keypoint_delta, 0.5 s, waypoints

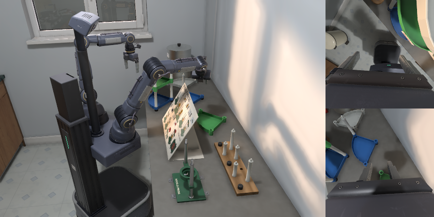R 235 695 1572, 17 77 61, 96 0 -27, 42. L -242 677 1791, 0 100 0, 71 0 -71, 110. Base. Camera 936, -1 49 87, 100 3 0

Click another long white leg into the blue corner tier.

R512464316557505491537504450 L500500500500500500500500500 B500500500
